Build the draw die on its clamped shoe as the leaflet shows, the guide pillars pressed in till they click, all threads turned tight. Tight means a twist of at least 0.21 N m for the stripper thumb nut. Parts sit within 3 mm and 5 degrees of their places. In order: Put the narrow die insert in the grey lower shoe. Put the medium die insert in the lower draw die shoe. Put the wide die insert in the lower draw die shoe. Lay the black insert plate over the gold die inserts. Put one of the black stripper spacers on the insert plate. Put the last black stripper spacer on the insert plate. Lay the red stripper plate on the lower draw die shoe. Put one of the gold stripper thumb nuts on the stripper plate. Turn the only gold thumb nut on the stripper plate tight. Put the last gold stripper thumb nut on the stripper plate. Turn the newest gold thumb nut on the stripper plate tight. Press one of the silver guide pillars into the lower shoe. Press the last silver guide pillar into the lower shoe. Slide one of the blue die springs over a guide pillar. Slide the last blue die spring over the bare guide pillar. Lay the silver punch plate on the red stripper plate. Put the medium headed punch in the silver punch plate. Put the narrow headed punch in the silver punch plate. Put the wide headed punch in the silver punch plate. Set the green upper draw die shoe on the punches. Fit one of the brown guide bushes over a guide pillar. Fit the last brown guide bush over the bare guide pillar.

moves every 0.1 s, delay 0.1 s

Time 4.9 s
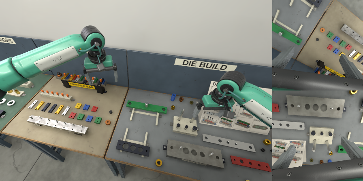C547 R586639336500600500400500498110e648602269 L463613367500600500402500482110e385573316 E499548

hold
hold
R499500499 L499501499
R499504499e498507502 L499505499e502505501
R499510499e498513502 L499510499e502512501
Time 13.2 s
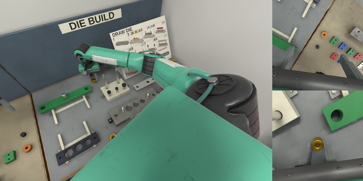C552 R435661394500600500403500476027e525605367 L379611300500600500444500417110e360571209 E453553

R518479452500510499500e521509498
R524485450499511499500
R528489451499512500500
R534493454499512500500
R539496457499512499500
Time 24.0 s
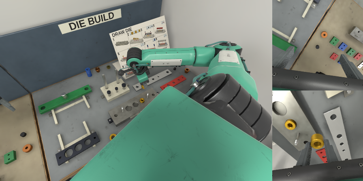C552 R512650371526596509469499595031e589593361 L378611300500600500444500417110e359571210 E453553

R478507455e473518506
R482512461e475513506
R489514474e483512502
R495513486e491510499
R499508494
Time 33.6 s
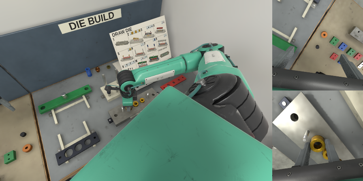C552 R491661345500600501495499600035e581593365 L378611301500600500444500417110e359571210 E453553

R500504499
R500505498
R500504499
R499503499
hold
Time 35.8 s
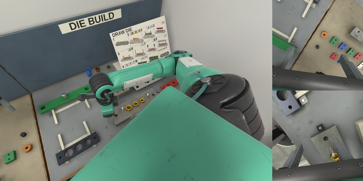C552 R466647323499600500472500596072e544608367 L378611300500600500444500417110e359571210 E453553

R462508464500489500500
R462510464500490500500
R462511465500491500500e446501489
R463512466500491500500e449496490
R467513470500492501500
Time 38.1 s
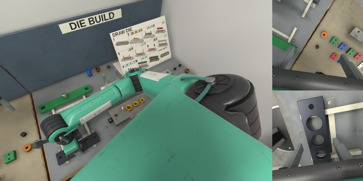C552 R435665294500600500446500584072e506616353 L378611300500600500444500417110e360571210 E453553

R501509500
hold
R501501499
hold
R501499499500500500460
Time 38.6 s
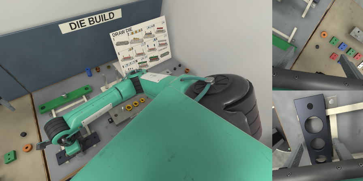C552 R435668294500600500446500584072e507617352 L378611300500600500444500417110e360571210 E453553

R501499500500500500460
R501499500500500500460
R501499500500500500490
R501495500500500500490
R501488500500500500490
R507480502
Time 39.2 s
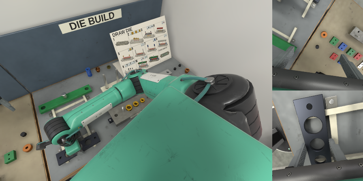C552 R435667294500600500446500584054e507617353 L378611300500600500444500417110e360571210 E453553

R518475507
R531473513
R541476520
R546481525
R547485528
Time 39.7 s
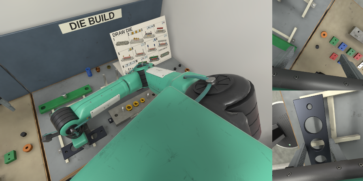C552 R449656300499600500446500584054e521611362 L378611300500600500444500417110e360571210 E453553

R546487530
R545488531
R544489532
R542490534
R541491536
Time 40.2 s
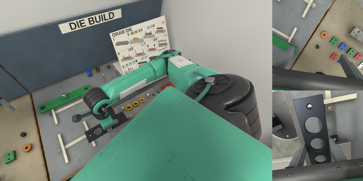C552 R472650317499600500446500584054e552599371 L378611300500600500444500417110e359571210 E453553

R540492537
R539492538
R537493539
R533495540
R530497539
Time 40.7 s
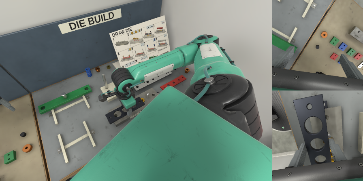C552 R493648338499600500446500584054e582581369 L378611300500600500444500417110e359571210 E453553

R524499532
R515502521
R507503510
R502500503
hold
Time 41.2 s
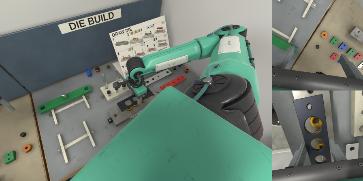C552 R502649351500600500446500584054e591574366 L378611300500600500444500417110e359571210 E453553

hold
hold
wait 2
R499497497
hold
hold
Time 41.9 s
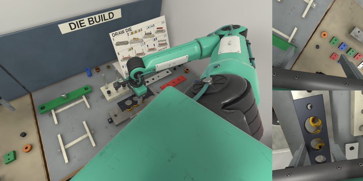C552 R501649351500600500446500584054e591574366 L378611300500600500444500417110e359571210 E453553

hold
R500498499
R500500501500500501500
R500502501
R500503500
R500503498501500500500
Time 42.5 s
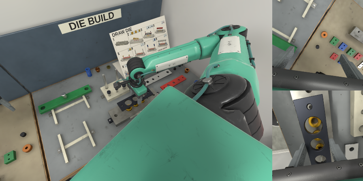C552 R501651351499600500446499584054e591575366 L378611300500600500444500417110e359571210 E453553

R500502498
R500502498
R500502499
R500502499
R500502499
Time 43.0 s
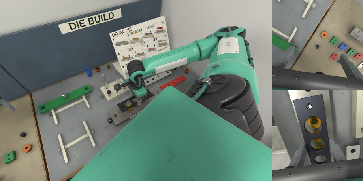C552 R501654351499600501446499584054e591576366 L378611300500600500444500417110e359571210 E453553

R500503498
R500503498
R500502498
R500502498
R500502498
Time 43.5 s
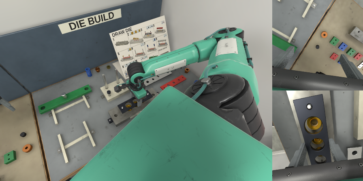C552 R501657351499600501446499584054e590577366 L378611300500600500444500417110e359571210 E453553

R500503499
R500503499
R500502498
R500502498
R500502499
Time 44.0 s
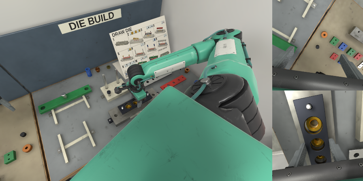C552 R501659351499600501446499584054e590578366 L378611300500600500444500417110e359571210 E453553

R500503499
R500503498
R500502498
R500502498
R500502499
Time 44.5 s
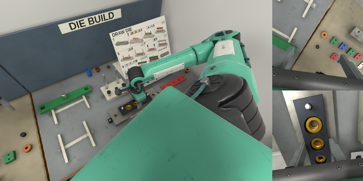C552 R501662351499600501446499584054e589580365 L378611300500600500444500417110e359571210 E453553

R500502499
R500502499
R500500498
hold
hold
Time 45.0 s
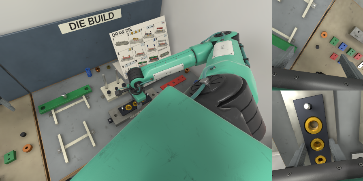C552 R501664351499600500446499584054e589580366 L378611301500600500444500417110e359571210 E453553

R500500498500500500510
R500498499500500500509
R500491499
R501482500
R504474502
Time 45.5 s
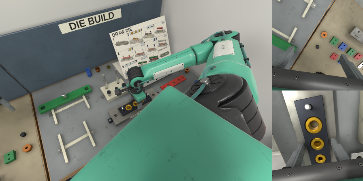C552 R501660352499600500446499584063e590579366 L378611301500600500444500417110e359571210 E453553

R508469506500500500473
R517471517
R526477528
R533485535
R536492538
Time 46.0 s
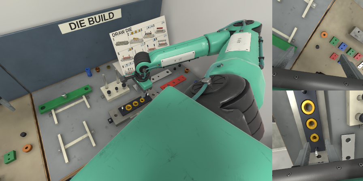C552 R512648363499600500446499584036e601565361 L378611301500600500444500417110e359571210 E453553

R537498539
R537500540
R536502540
R536504539
R537506538
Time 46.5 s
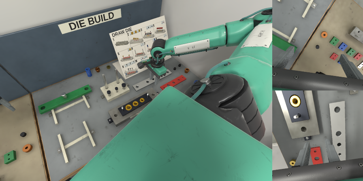C552 R531648385499600500446500584036e610554354 L378611301500600500444500417110e359571210 E453553

R537506538
R536507539
R535508539
R536509538
R536509538
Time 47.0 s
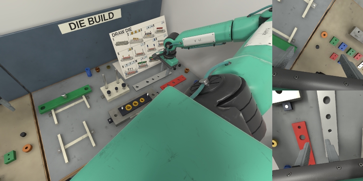C552 R551653406499600500446500584036e611551352 L378611301500600500444500417110e359571210 E453553

R535510538
R535511537
R533512535
R529513531
R520511522
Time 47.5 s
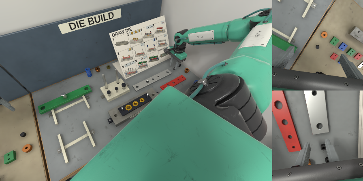C552 R568660426499600500446500584036e608557355 L378611300500600500444500417110e359571210 E453553

R512509512
R505504505
hold
R500498499
hold
R500500498
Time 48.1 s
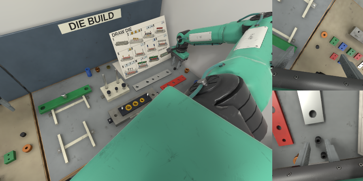C552 R572662430499600500446500584036e606560357 L378611300500600500444500417110e359571210 E453553

R501504498500500499500
R501508499
R501512499
R501514499
R500512499
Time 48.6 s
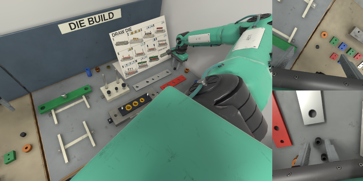C552 R572667429500600500446500584036e604562358 L378611300500600500444500417110e359571210 E453553

R500508499
R500503498
R500500498
hold
R500499499500501500464
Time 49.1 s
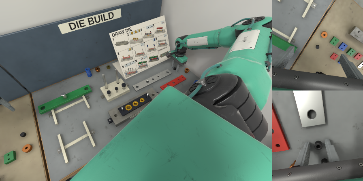C552 R572671430500600500446500584036e604564358 L378611300500600500444500417110e359571210 E453553

hold
hold
hold
R500497498
R500491497
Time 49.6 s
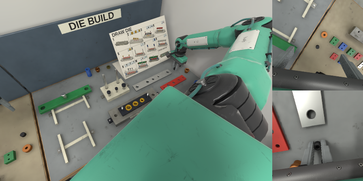C552 R572671429500600500446500584017e604564358 L378611300500600500444500417110e359571210 E453553

R497484495
R489480487
R479479478
R470480469
R465482463
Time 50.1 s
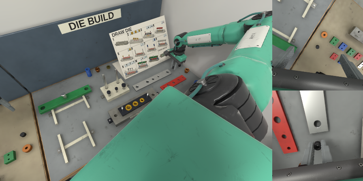C552 R564662421500600500446500584017e608557355 L378611300500600500444500417110e359571210 E453553

R463485460
R462487460
R462489461500500500500
R462490461
R462490460
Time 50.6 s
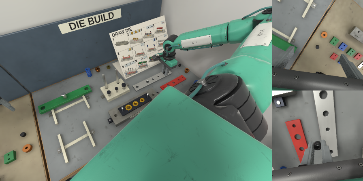C552 R544656401501600501446500584017e609554354 L378611300500600500444500417110e359571210 E453553

R462490460
R462491459
R462491460
R462492460
R462493460e484519513
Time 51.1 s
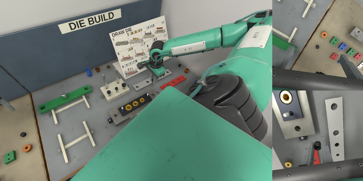C552 R523651380501600500447500585017e606560357 L378611301500600500444500417110e359571210 E453553

R462493460e480520515
R462492460
R462494460
R462494460
R462495459
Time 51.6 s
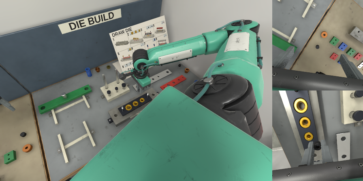C552 R503648359500600500447500585017e593572365 L378611301500600500444500417110e359571210 E453553

R462496460
R464497462
R468499466e458525511
R477502475
R486504484
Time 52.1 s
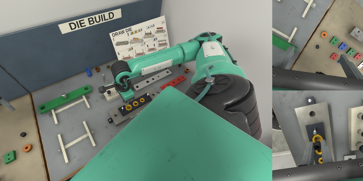C552 R486648341501600500447500585017e573586371 L378611301500600500444500417110e359571210 E453553

R494502492
hold
hold
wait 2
R500500499501500500500
R500501499
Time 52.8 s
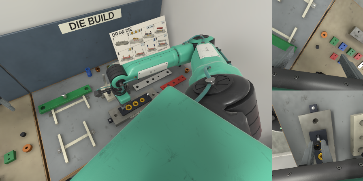C552 R484649340500600500447500585017e570587372 L378611300500600500444500417110e359571210 E453553

R500502499501499501500
R499504500
R500505499
R500505499
R500504499
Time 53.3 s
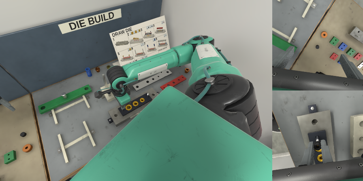C552 R484651340499600501446499584017e570588371 L378611300500600500444500417110e359571210 E453553

R500504499
R500505499
R500505499
R500504499
R500504498
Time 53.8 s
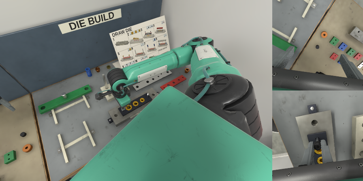C552 R483654340499600501446499584017e570589371 L378611300500600500444500417110e359571210 E453553

R501505498
R500505499
R500505499
R500504499
R500505499
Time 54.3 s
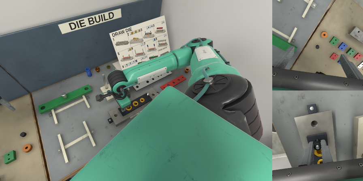C552 R483657340499600501446499584017e570591370 L378611301500600500444500417110e359571210 E453553

R500505499
R500505498
R500504498
R500504499
R500504499
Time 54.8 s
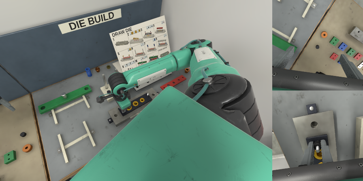C552 R483660340499600501446499584017e570592370 L378611300500600500444500417110e359571210 E453553

R500505499
R500504499
hold
hold
R500500499500501500510
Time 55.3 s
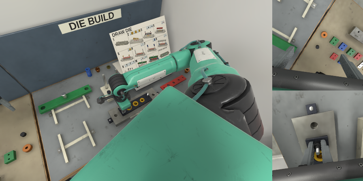C552 R483661340499600501446499584017e570592370 L378611301500600500444500417110e359571210 E453553

R500498499
R500491499
R501483499
R501475499
R501472499
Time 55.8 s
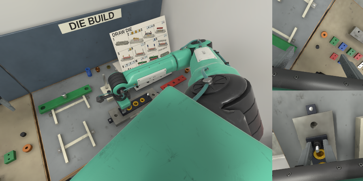C552 R484657340499600501447499585027e571590371 L378611300500600500444500417110e359571210 E453553

R502477503
R506484508501499499509
R514491519501500498500
R522496529501500498500
R529500537502500497500
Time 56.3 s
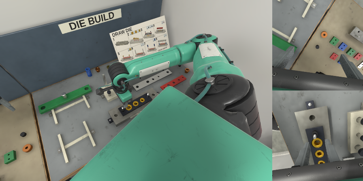C552 R488648346501600502447499584036e578583370 L378611301500600500444500417110e359571210 E453553

R532501541503500496500
R534502542502500496500
R535502542502500496500
R535502541503500496500
R535502540503500496500
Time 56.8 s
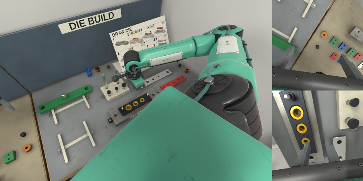C552 R505649368508600506446499584036e592572366 L378611300500600500444500417110e359571210 E453553

R537503540503500496500
R538503540503500496500
R538503538503500496500
R538503538503500495500
R539503537504500495500
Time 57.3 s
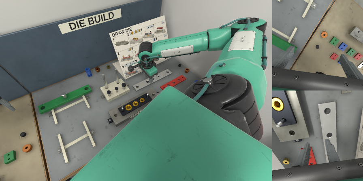C552 R525651390515598510446499584036e601564361 L378611301500600500444500417110e359571210 E453553

R539504537504500495500
R540504536503500496500
R540503536503500496500
R541503535503500495500
R541504534503500495500
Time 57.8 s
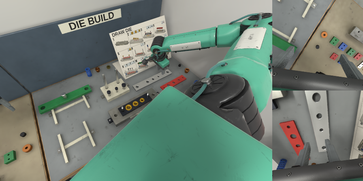C552 R546654410523596516446499584036e605560358 L378611300500600500444500417110e359571210 E453553

R541505534503500496500
R542505533503500496500
R543505532503500496500
R543505531503500496500
R540506528503500497500
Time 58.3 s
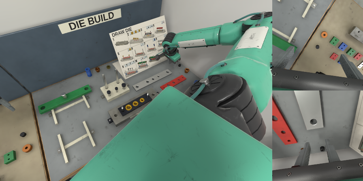C552 R569657429531593520446500584036e606560357 L378611300500600500444500417110e359571210 E453553

R536507524502500497500
R526507517502500498500
R516507509
R507504503
hold
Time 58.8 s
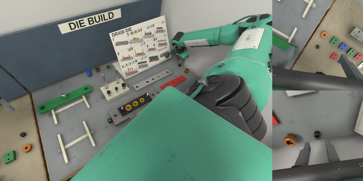C552 R583661439534591522446500584036e604562358 L378611300500600500444500417110e359571209 E453553

hold
hold
R500503498500500499500
R500508498
R500513499
R501513499
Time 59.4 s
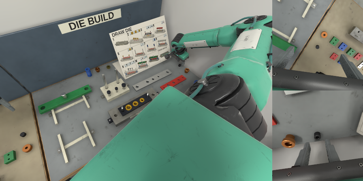C552 R583664439535591522446500584036e603564359 L378611300500600500444500417110e359571210 E453553

R500512498
R500508498e493504506
R500503499e494502505
Re497502502
hold
